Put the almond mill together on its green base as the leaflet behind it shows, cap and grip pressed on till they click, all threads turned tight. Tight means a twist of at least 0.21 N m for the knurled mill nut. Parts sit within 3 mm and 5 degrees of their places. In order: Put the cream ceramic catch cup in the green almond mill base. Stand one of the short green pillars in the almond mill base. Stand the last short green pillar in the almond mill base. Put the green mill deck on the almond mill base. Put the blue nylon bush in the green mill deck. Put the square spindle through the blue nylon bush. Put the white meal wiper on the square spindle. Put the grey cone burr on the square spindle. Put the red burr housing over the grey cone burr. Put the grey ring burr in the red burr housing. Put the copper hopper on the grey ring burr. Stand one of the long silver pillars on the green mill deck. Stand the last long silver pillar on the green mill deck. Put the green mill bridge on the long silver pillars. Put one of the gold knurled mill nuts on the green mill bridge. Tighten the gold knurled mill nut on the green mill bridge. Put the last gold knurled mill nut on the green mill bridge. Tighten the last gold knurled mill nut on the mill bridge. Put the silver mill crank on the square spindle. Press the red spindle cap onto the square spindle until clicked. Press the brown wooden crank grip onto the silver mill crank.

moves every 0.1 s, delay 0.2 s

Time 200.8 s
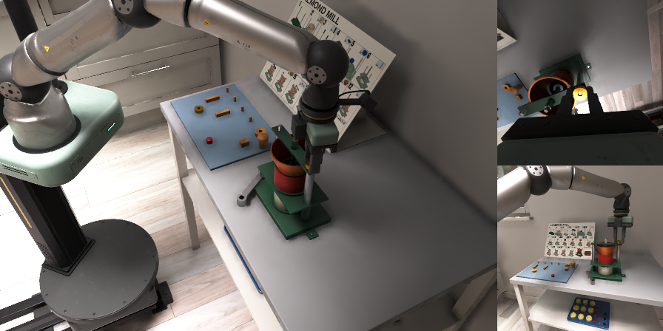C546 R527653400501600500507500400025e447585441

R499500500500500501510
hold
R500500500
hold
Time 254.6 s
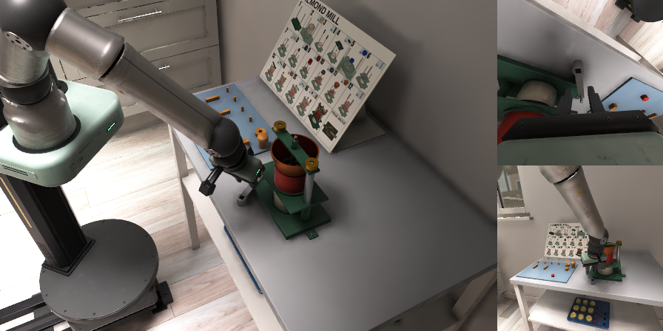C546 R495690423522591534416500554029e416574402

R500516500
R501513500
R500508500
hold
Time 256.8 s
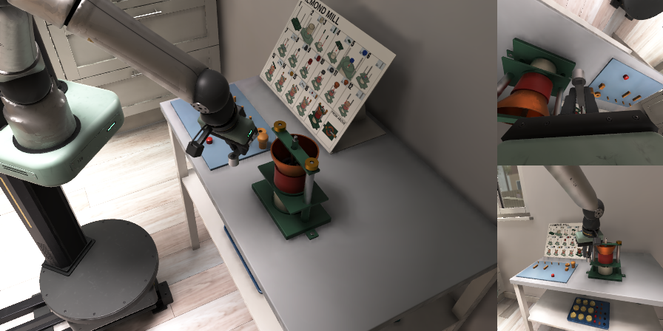C546 R491658425523592533416501555015e401557414

R510470496501516500500
R515482494501523500500
R518491492500529500500
R519494491499532500500
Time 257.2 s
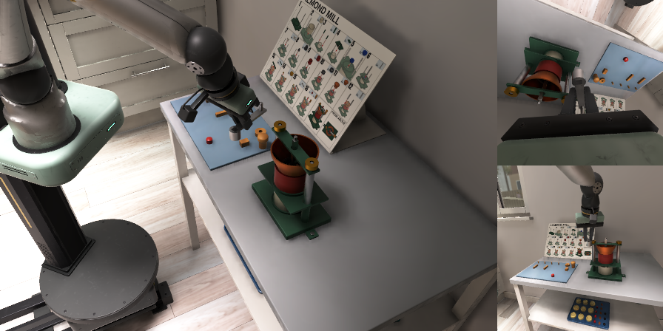C546 R495644424530591528432500573015e397552422

R518494491499532500500
R518495491500532500500
R518495491500532500500
R517495491500532500500
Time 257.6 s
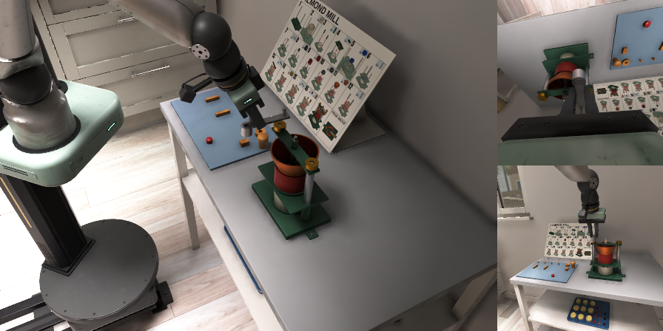C546 R503641420539592510474500597015e400550430

R517495491499532500500
R516495490499532500500
R516495491500532500500
R515495491500532500500
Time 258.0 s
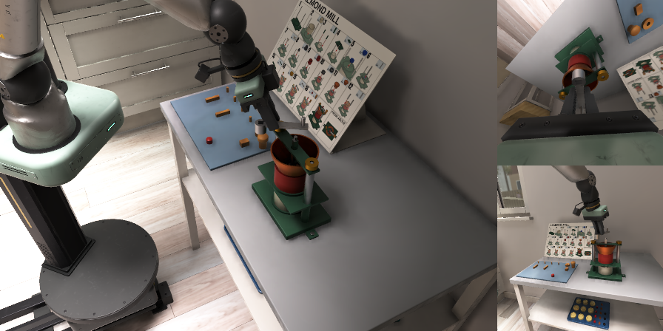C546 R511639416539592490523500597015e406551438

R515494491499533500500
R515495491499533500500
R515496492500532499500
R513499493500529499500
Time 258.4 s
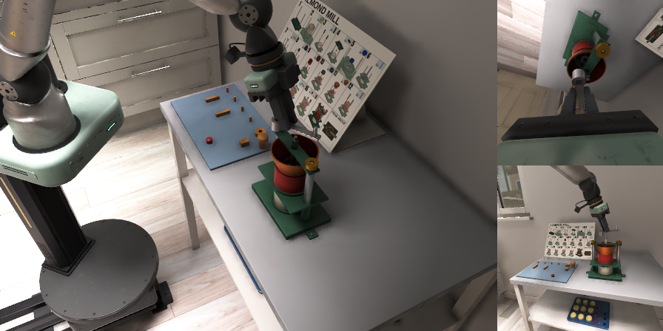C546 R518637412529592473567501574015e416555445

R511502494500525500500
R507508496500517500500
R504512498500509500500
R501509499499504500500
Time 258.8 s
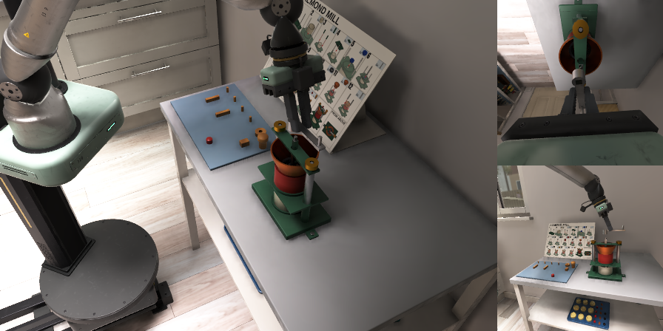C546 R523638409518592464590500545015e426561448

R501506500
R500503500
hold
hold
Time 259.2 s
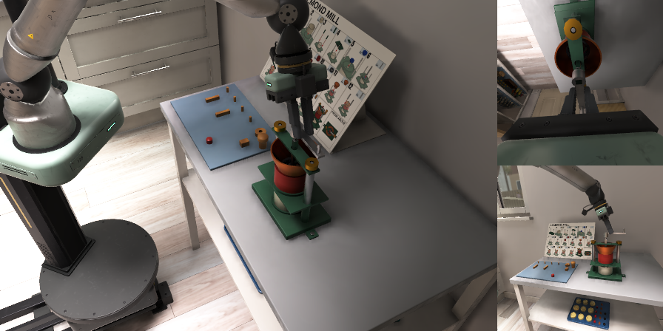C546 R523641409516591463591501541015e428563449

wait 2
R500501500
R500502500500500499500
R500504500
R500505500
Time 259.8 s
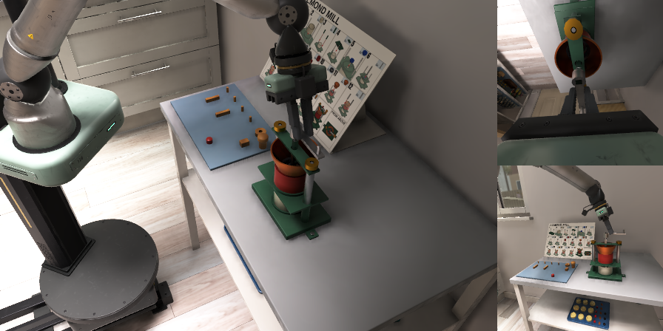C546 R523642409517591463591500541015e428563449

R500507500
R500507500
R500508500
R500509500
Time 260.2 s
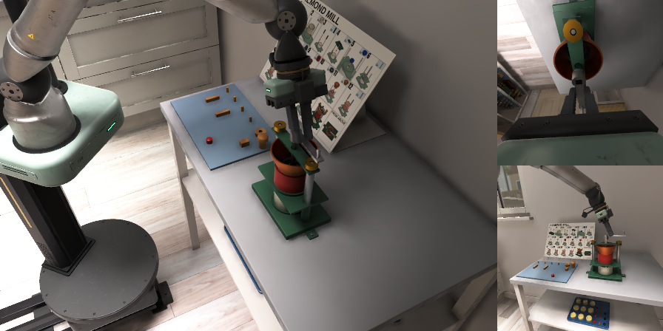C546 R523644409517591463591500541015e429563449

R500510500
R500510500
R500508501500499500500
R500505501500498500500
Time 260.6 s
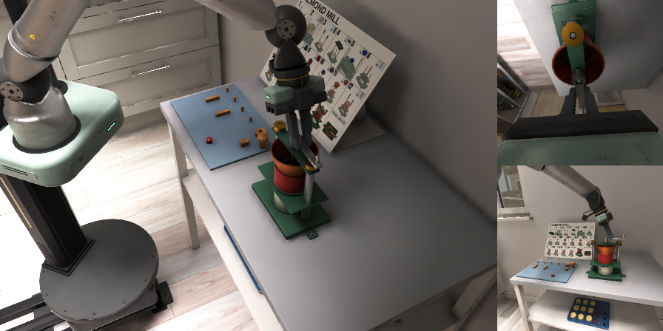C546 R523649409517591463591500541015e430564449

hold
hold
R500501500500500500510
R499501500500500500509
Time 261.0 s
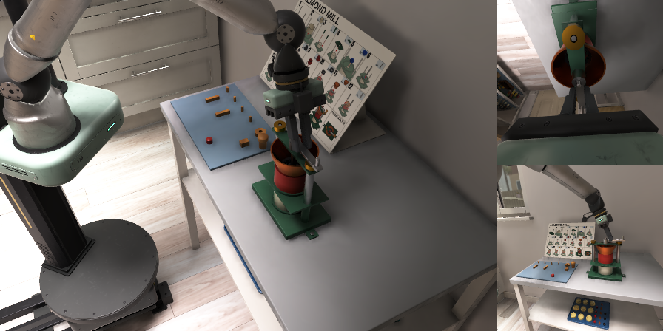C546 R523650409518591463590500543015e430564449

hold
R500500500
hold
hold
hold
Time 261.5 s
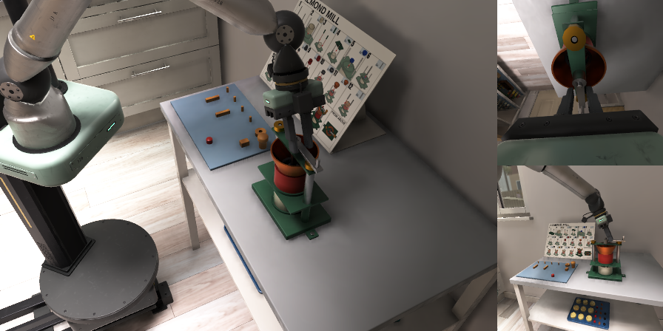C546 R523650409518591463590500543024e430564449

R500495500
R499488501
R496480504501501500500
R491477510502502501510
R481486522504504502500
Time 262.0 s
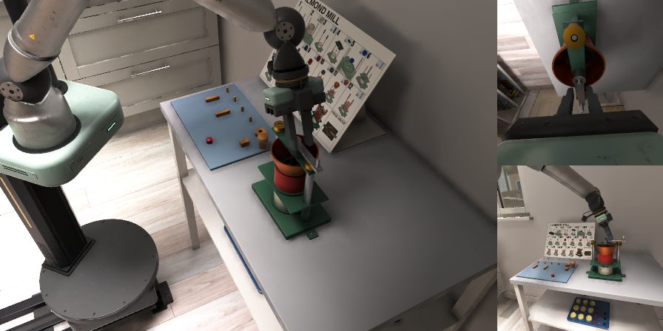C546 R522646409518591463590500543024e428563449

R471499533506506503500
R464507540507507503500e478484508
R461513542508508503500e477485507
R461517543508508503500
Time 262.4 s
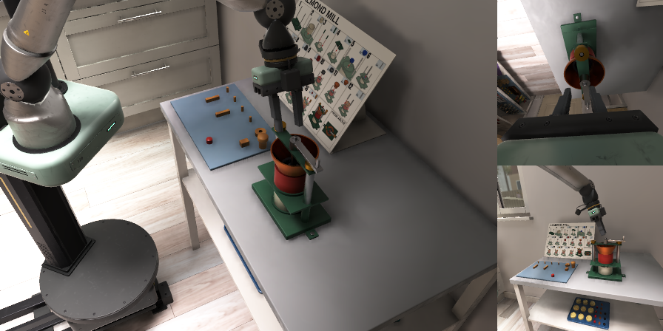C546 R512642421513594469593500536034e419556452

R463520543508508503500
R465526540508508503500
R468533536507507502500
R470538534507506502500
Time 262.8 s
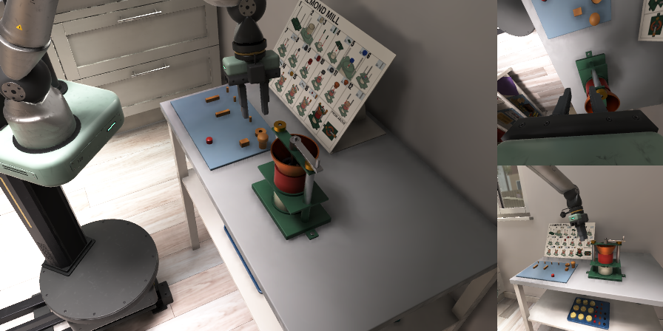C546 R496650439506598479597499525034e411551456

R471540533507506501500
R472541533507506501500
R471541533507506501500
R472540531506506501500
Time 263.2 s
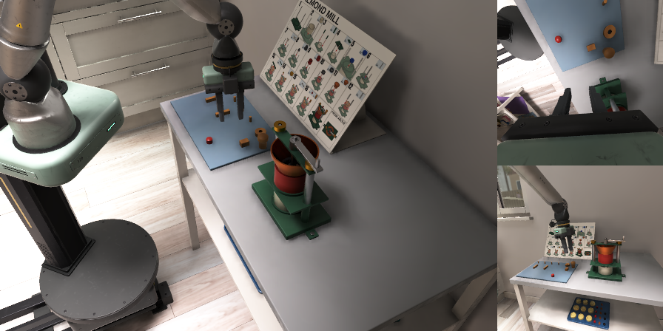C546 R482668454502599489599499515034e412552459

R475538529506505501500
R481531522505504501500
R487524514503502500500
R494515507
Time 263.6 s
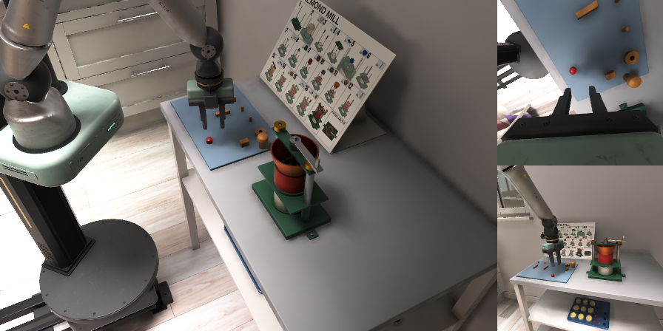C546 R470685468500600498600500506034e417555462

R498508502
hold
hold
R500500500
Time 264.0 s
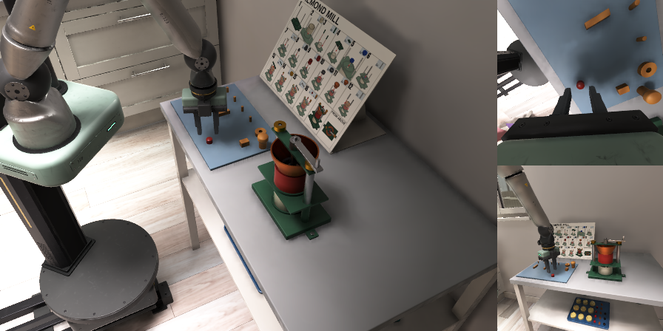C546 R468691470500600500600500505034e419556463

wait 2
R501504500
R501509500
R500514500
R500517501
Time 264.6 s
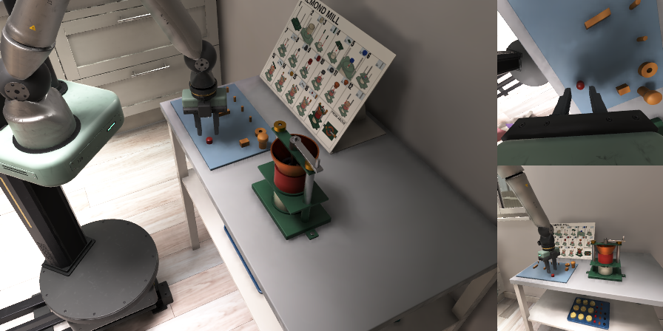C546 R468692471500600500600500505034e421557463

R500513501
R501507500
R500503500
hold
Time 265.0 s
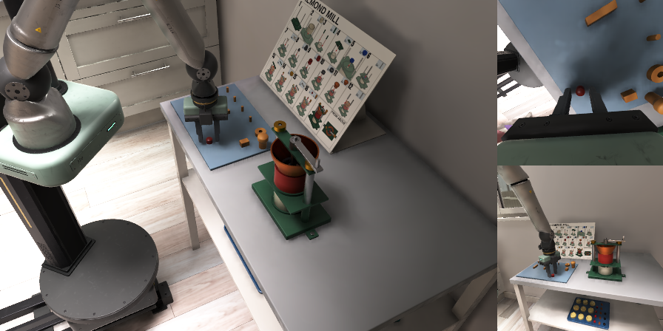C546 R468698471500600500600500505034e425560464

R500500500
R500500500500500500466
hold
hold
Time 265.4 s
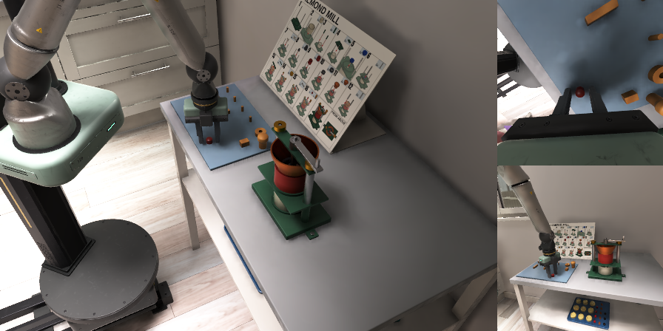C546 R468699471500600500600500505033e425561464

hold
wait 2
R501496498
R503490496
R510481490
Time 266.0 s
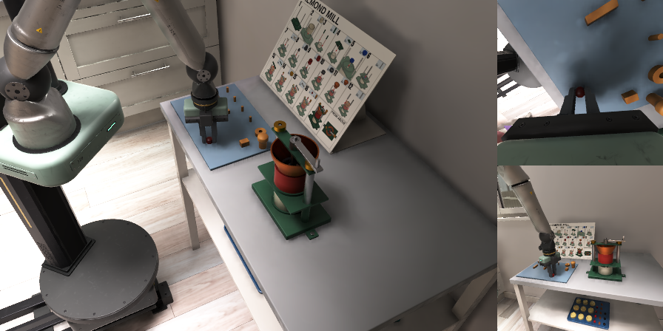C546 R468699471500600500600500505017e425560464

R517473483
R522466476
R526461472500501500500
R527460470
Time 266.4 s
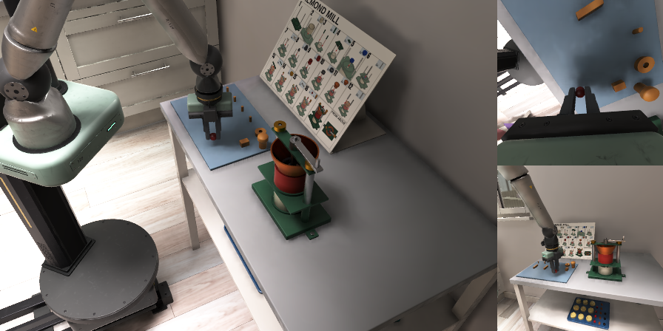C546 R474689465500600500600500505017e420556459

R527460470e492496484
R527461470
R528460470
R528460471
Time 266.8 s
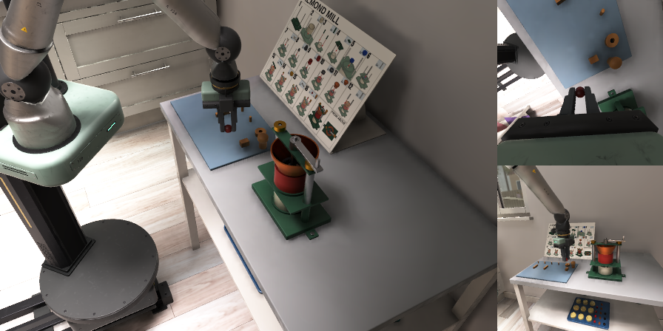C546 R486671452500600500600500504017e416554452

R527461471
R527461471500501500500
R528461470
R529467469
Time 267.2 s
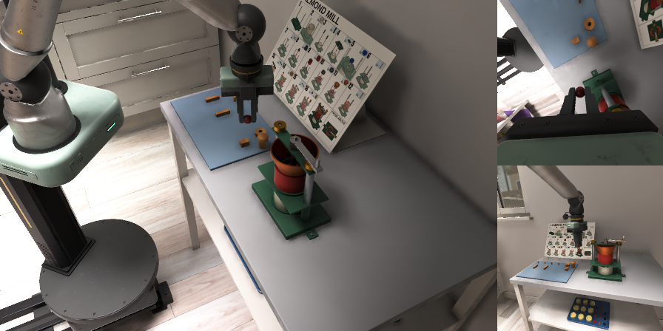C546 R498653439500600500600500504017e417555448

R529475468
R530490468
R530504469
R524512475
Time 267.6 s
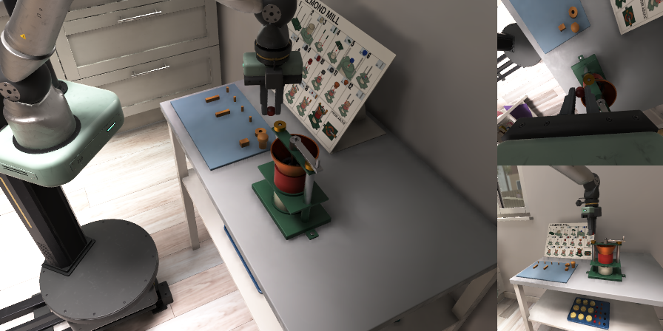C546 R511639425500600500600500503017e426562443

R515513484
R507510493
R502506498
R500503500
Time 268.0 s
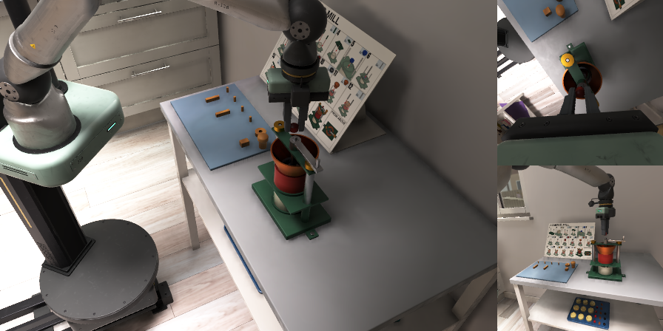C546 R520644415500600500600500504017e434570438

hold
hold
hold
hold
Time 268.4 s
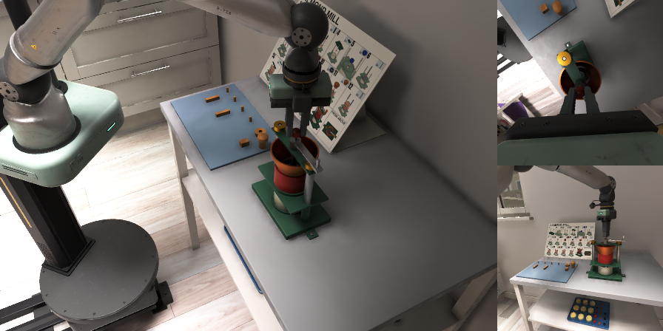C546 R520645415500600500600500504017e434570438

R500501500
hold
R500503501
R500505501501500500500
R500506501
R500507500
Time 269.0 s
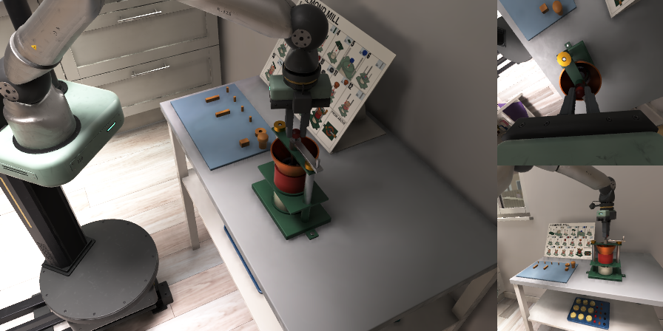C546 R520646415500600500600500504017e434570438

R500507500
R500507500
R500507500
R500508500
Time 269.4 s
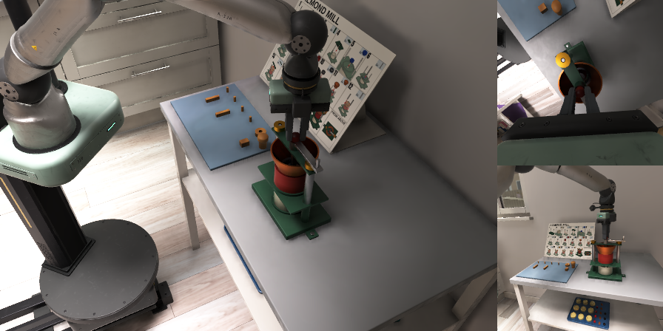C546 R520648415501600501600499503017e434571438

hold
hold
R500506500
R500504500
R500502501
